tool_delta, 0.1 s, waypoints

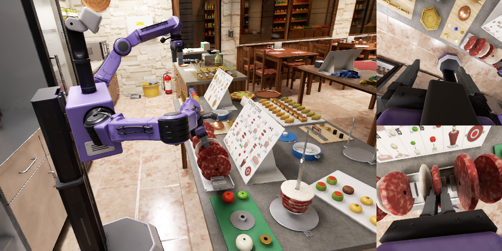R 57 564 984, 33 94 5, 15 0 -99, 14. L -81 236 1466, 0 100 0, 39 0 -92, 94. Base. Camera 693, -2 42 91, 100 6 0

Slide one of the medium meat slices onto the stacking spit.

R532500427500500501486 L499500500 B500500500
